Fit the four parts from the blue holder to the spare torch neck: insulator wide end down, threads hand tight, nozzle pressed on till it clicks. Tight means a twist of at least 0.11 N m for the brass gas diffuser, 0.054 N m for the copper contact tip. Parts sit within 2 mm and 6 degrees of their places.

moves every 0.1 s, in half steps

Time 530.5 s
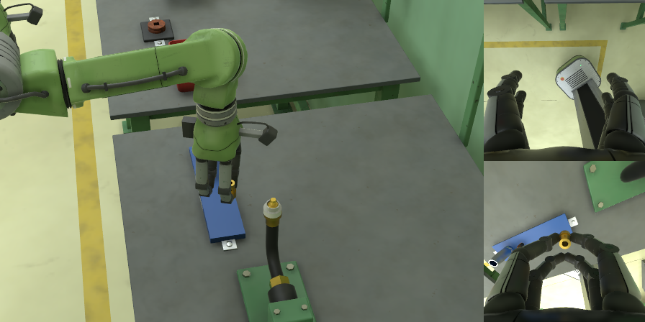C543 R494720471501600501485501401013t518487646i518516646m482506645r482495645e419652452 L401704517502600499516499401126t518574647i518426647m482426647r482574647e324658509

R524410446498462502500e522468484
R524416444498460500500e524468482
R524426442500460500500e526470480
R524438440500462500500e528468480 Le502502500
R524456440498464500500e528476480
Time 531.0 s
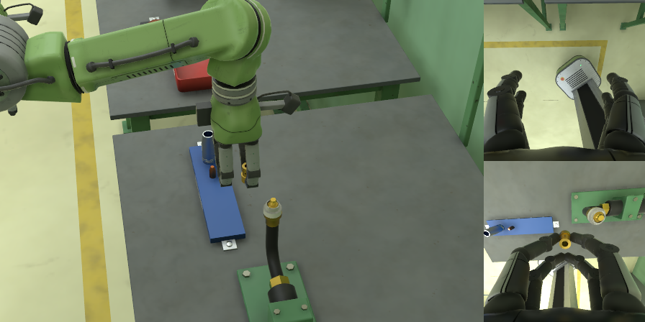C543 R501700456500600501520501402013t518487646i518516646m482506645r482495645e424644446 L401704517502600499516499401126t518574647i518426647m482426647r482574647e324658509

R524466442498464500500e528482480
R520482448500468502500
R516492456500476500500
R510506472498484498500
R504514484498490498500
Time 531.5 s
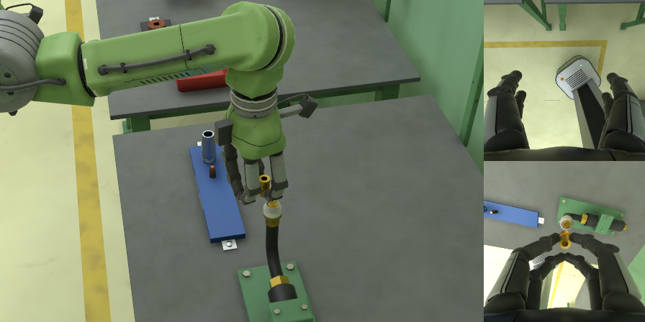C543 R507697444500600500543500410013t518487646i518516646m482506645r482495645e430640442 L401704517502600499516499401126t518574647i518426647m482426647r482574647e324659509

R498510494
R498502498
hold
hold
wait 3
R502500504
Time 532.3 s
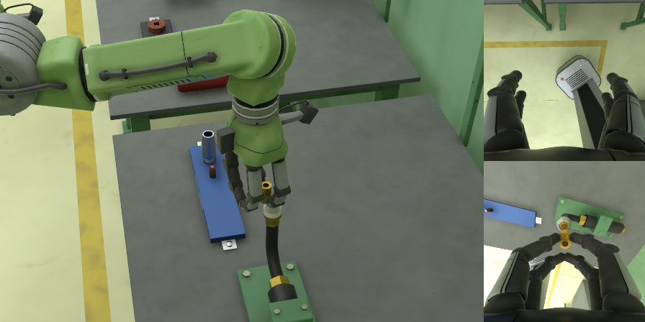C543 R507699443500600500545500411013t518487646i518516646m482506645r482495645e430641441 L401704517502600499516499401126t518574647i518426647m482426647r482574647e324659509

R510502508
R512502508
R508504506
R502506504
R498506502
